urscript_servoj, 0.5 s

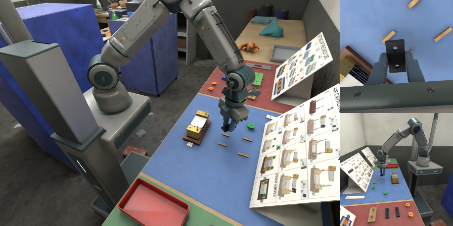R joints 49 47 -43 104 46 47 -75, 154 -506 88, 4 -1 -100, -66 -75 -2, 27. Torso joints 563. Base. Camera -372 -514 588, 67 35 -66, 42 -90 -5
servoj([0.8621, 0.8212, -0.7480, 1.8099, 0.8031, 0.8268, -1.3048])
rq_move(192)
set_torso([0.563])
set_base([0.000, 0.000, 0.0000])

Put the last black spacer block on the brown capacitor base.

servoj([0.6871, 0.6628, -0.9511, 2.1346, 0.9364, 0.7518, -0.8412])
rq_move(221)
set_torso([0.562])
set_base([0.000, 0.000, 0.0002])
